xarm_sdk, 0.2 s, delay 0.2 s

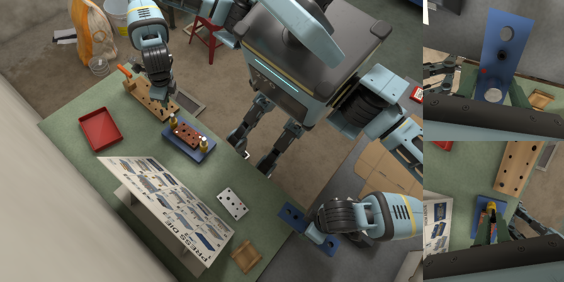R 416 -247 177, -1 0 -100, -82 -57 0, 12. L 360 387 85, 1 0 -100, 99 11 1, 56. Base. Camera 690 226 938, -34 -29 -89, -72 70 4
right.set_servo_cartesian([416.1, -247.3, 176.7, 179.8, 0.4, -55.3])
right.set_gripper_position(93)
left.set_servo_cartesian([360.1, 387.1, 85.0, 179.5, 0.2, 96.5])
left.set_gripper_position(432)
base.move(0.0, 0.0, 0.0)

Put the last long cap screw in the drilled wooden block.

right.set_servo_cartesian([412.5, -324.8, 129.7, 179.6, -0.1, -102.1])
right.set_gripper_position(62)
left.set_servo_cartesian([359.6, 385.8, 94.5, 179.3, 0.2, 96.5])
left.set_gripper_position(355)
base.move(0.1, 0.1, 0.0)
